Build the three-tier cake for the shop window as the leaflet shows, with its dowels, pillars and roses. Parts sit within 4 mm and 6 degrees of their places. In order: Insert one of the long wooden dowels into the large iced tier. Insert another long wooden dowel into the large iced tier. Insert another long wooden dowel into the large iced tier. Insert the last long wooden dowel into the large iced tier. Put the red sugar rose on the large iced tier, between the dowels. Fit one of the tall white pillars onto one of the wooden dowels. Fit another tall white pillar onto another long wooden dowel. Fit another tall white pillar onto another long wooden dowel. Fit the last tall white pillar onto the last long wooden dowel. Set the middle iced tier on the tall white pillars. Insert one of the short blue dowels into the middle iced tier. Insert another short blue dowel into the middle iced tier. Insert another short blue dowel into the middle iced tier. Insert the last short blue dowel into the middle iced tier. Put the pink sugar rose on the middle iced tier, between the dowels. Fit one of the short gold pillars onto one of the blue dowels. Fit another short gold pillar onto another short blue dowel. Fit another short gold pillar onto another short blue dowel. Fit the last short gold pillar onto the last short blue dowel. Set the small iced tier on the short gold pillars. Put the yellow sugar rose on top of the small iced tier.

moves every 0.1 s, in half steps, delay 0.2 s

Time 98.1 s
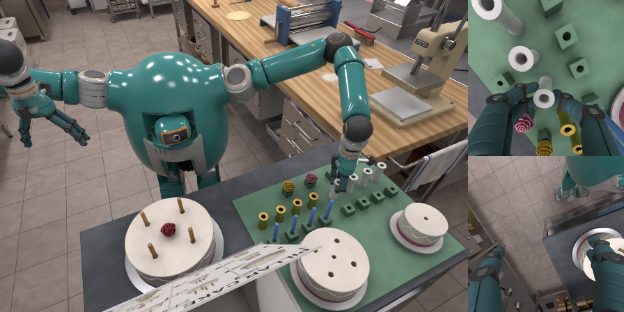C545 R377623388499600500600501508126t500425646i512574647m488574647e314590418 L579678391500600500489500401017t500517646i512481647m488484647e577598462

L494460498
L478440489500504500500t500491496i500508497m500507497
L461428480500508500500t500490496
L444428473500510500500
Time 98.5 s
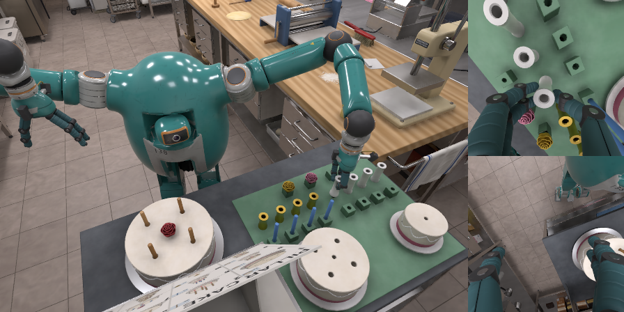C545 R377623388499600500600501508126t500425646i512574647m488574647e314590418 L578672391500600500488500401017t500517646i512481647m488484647e577597463

L429434467500512500500
L417450460502514501500t500489496i500509498m500508498
L407462457502514501500i500509497
L406468456500516500500e497510426
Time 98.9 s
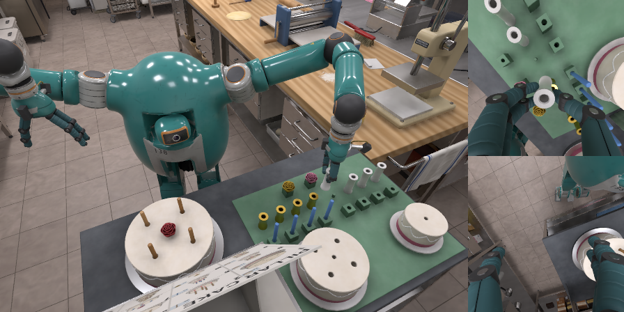C545 R377623388499600500600501508126t500425646i512574647m488574647e314590418 L562655383500600500478500403017t500517646i512481647m488485646e578598456

L404470455500516500500m500508497
L404470455500516500500
L403472457499518502500
L404472455499518502500
